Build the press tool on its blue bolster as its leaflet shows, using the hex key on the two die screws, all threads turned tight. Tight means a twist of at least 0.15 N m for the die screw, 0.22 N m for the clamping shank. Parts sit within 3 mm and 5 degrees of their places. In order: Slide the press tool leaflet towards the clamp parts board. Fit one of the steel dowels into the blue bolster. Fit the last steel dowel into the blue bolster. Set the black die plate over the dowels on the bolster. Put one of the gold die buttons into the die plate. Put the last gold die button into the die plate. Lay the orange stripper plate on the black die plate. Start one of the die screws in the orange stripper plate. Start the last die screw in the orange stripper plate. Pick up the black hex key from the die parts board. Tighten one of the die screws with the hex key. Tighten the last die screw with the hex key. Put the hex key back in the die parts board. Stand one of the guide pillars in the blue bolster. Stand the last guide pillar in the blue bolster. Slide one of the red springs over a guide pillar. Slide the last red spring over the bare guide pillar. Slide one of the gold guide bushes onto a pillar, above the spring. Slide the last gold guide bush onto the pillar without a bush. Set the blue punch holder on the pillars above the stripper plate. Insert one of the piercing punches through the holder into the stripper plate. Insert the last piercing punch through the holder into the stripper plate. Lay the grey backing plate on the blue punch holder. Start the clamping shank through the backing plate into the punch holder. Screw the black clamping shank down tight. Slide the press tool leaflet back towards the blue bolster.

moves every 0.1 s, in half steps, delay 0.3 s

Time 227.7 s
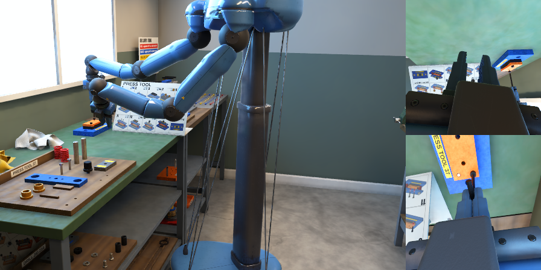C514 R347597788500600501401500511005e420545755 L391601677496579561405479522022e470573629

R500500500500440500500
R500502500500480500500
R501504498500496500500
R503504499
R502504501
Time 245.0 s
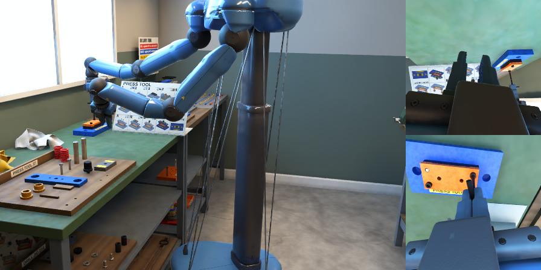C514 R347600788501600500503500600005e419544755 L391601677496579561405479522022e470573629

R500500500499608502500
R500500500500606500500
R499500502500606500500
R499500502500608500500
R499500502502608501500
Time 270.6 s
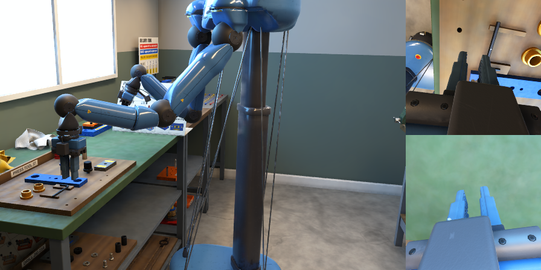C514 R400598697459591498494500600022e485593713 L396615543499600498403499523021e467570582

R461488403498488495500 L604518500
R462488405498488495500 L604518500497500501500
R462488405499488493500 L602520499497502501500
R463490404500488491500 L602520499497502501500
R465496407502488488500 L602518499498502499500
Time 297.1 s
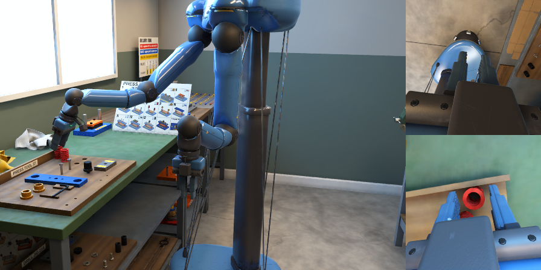C514 R348618638461592509522500598047e438563677 L489630542500600500404500528021e521593612

hold
R500500500500500500460
R500500500500500500460
R500500500500500500460
R502498501500500500460
R502500501500500500490
R500500500499500502490
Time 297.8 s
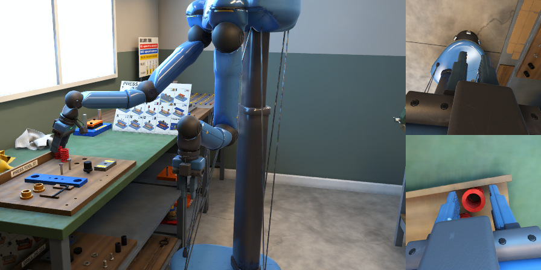C514 R348620638461591509522500598042e438563677 L489630542500600500404500528021e521593612

R500500500500500500490
hold
hold
hold
hold
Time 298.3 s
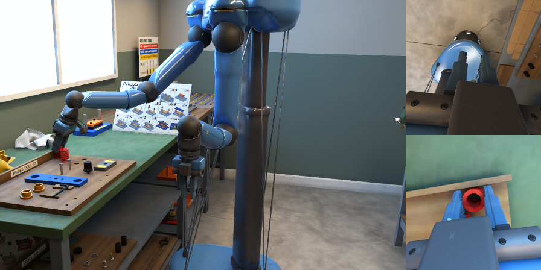C514 R348620638460591509522500598032e438563677 L489630542500600500404500528021e521593612

R500486500
R502472505500502500500
R508452523500506500500
R517440545498512499500
R528444571497518496500
R536456591497522496500
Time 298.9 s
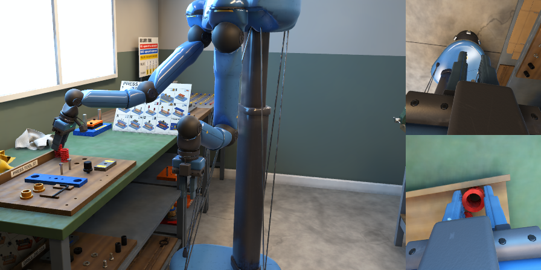C514 R348617639461592509523500597032e438563678 L489630542500600500404500528021e521593612

R539470602497524496500
R536478607498526495500
R529482608498526495500
R524482610498528495500
R516482612499528497500
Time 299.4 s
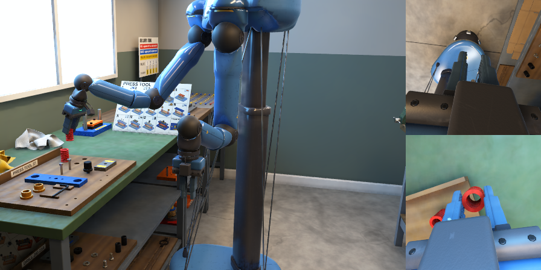C514 R356604658464593513538502592032e444573688 L489630542500600500404500528021e521593612

R506482614501526498500
R500482613501526498500
R493482612498528499500
R487482611500528500500
R483482609503526499500
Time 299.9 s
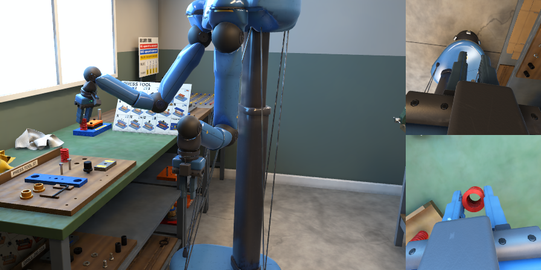C514 R362600688472594519560502580032e447579700 L489630542500600500404500528021e521593612

R482482608501526498500
R479482609500526500500
R479480609502526501500
R482480608503526499500
R483480609503526499500
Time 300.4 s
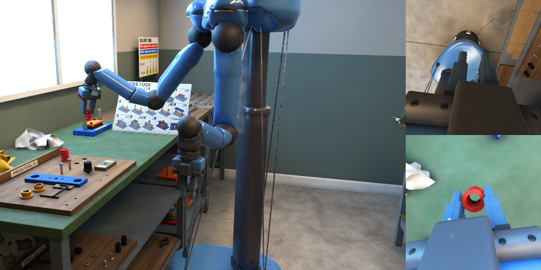C514 R358595719479594525578501562032e442576710 L489630542500600500404500528021e521593612

R486480608503526499500
R491482608504526500500
R492482609504526500500
R494480610504526500500
R497480609504524500500
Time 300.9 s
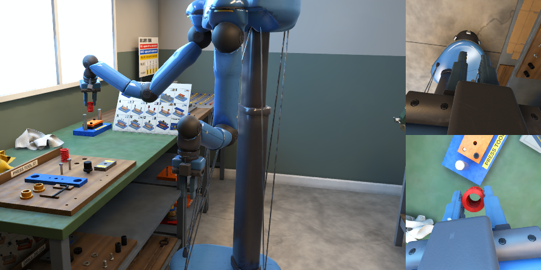C514 R353590749486594531591500541032e433569722 L489630542500600500404500528021e521593612

R501486609505524503500
R502496607505526503500
R503516592505522503500
R503532572505516503500
R501536541504508502500
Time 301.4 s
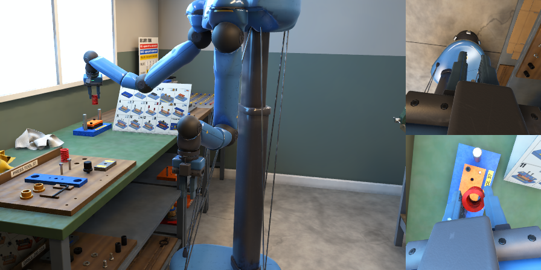C514 R352586780495593537599499517032e427560736 L489630542500600500404500528021e521593612

R500528513
R500516500500500500500
hold
hold
hold
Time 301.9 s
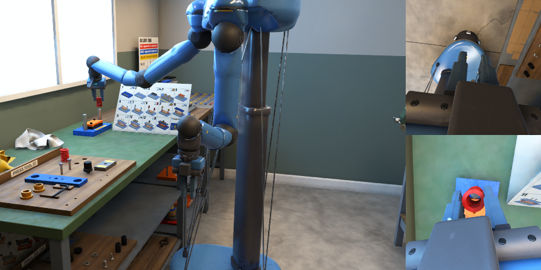C514 R353593796498591540600500504032e426556743 L489629543500600499404500528021e521593612

R500506500
R499512502502500501500
R500518500
R501526498
R500538500
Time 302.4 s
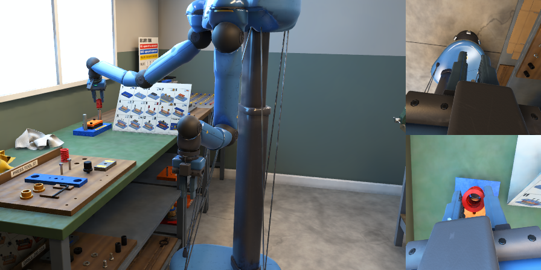C514 R352595796498591540600500504032e426556743 L489630542500600499404500528021e521593612

R500546500
R502552501
R502554501
R500552500
R501544498
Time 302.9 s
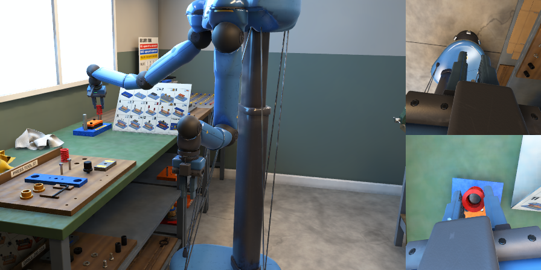C514 R352605796498591541600500504032e427557742 L489630542500600500404500528021e521593612

R501530498
R501520498
R500508500
R500504500500500500511
hold
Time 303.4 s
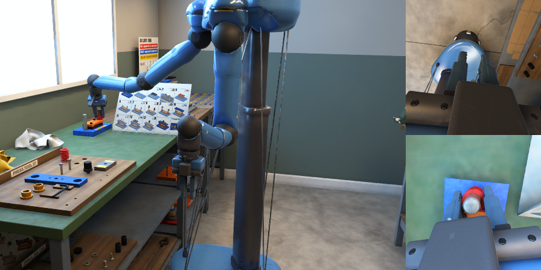C514 R352617796498591541600500504032e428558742 L489630542500600499404500528021e521593612

hold
hold
hold
hold
R502488501
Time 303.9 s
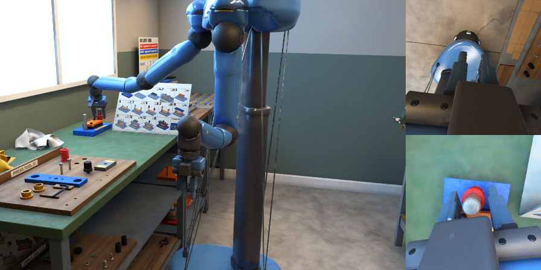C514 R352618796498591541600500504043e427558742 L489630542500600500404500528021e521593612

R501472498
R501450494
R501434485498496499500
R502432458496486495500
R503436429495478493500
R505450410495474493500
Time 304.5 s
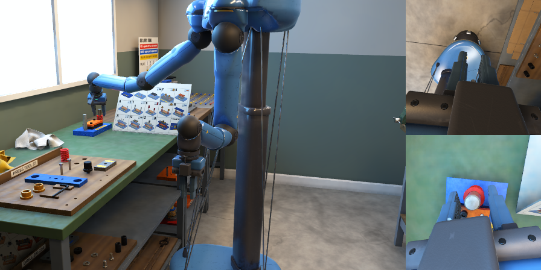C514 R352612796498591541600500504043e428558742 L489630542500600499404500528021e521593612

R503464400495472493500
R503476395494470495500
R503480395495468497500
R503484395496468500500
R504488394496468500504
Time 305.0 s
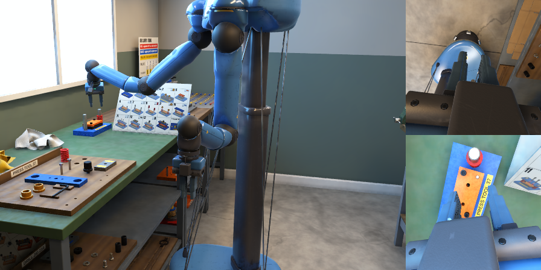C514 R353597776495593536597496524043e430564734 L489630542500600499404500528021e521593612

R502490393496466500500
R502492393496466503500
R502494393496468503500
R501494394495468502500
R504496394496466500500
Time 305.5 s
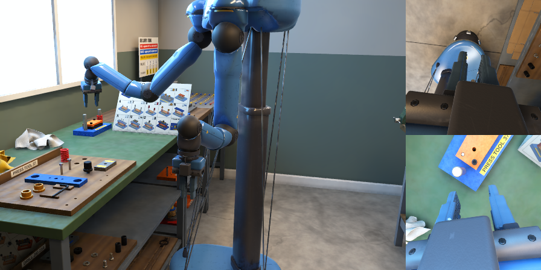C514 R354592747485594529585497553047e435571722 L489630542500600499404500528021e521593612

R504498394496466500500
R505500392496466498500
R504502394496466498500
R505502392496466498500
R504502394497466496500
